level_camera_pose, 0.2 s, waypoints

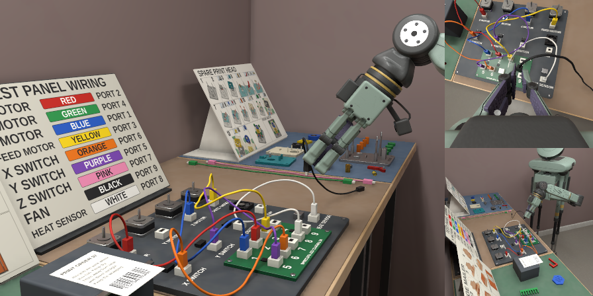R 166 198 814, -59 80 6, 22 9 97, 10. Base. Camera 1199, 0 22 98, 100 0 0
R541550454441580506522509597010 B500500500

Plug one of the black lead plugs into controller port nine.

R542561453441580506514503599000
